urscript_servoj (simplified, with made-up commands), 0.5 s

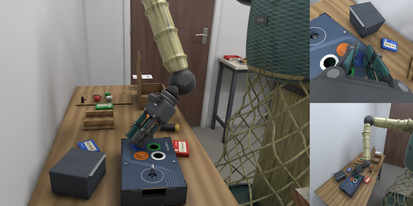R joints 104 0 35 111 -153 -57 -42, 699 99 95, 70 14 -70, 20 -98 1, 23. Torso joints 815. Base. Camera 894 747 495, -33 -86 -38, -94 35 3
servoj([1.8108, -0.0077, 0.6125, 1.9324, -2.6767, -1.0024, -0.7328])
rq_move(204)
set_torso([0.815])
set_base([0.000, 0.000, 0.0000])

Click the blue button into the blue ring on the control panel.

servoj([1.7863, -0.0068, 0.6101, 1.9087, -2.6852, -0.9964, -0.7394])
rq_move(217)
set_torso([0.814])
set_base([0.000, 0.000, -0.0003])
